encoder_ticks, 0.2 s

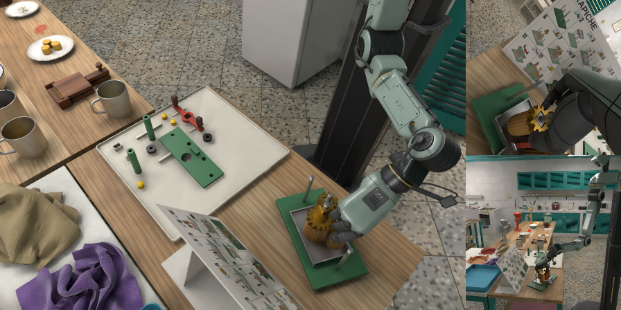R joints -55 15 83 -37 -83 44, 481 371 121, 2 -26 -97, 100 10 0, 29, tips 19 23 148, 20 88 150, 8 54 76, -13 51 67. Torso joints 826. Base. Camera 885 490 823, -36 -50 -79, -81 58 0
1418,2218,2994,1632,1104,2553,29,19,23,148,20,88,150,8,54,76,-13,51,67,826,0,0,2048

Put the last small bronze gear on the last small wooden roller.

1418,2219,3033,1634,1072,2529,34,19,19,148,20,92,150,8,54,76,-13,51,67,826,0,0,2048
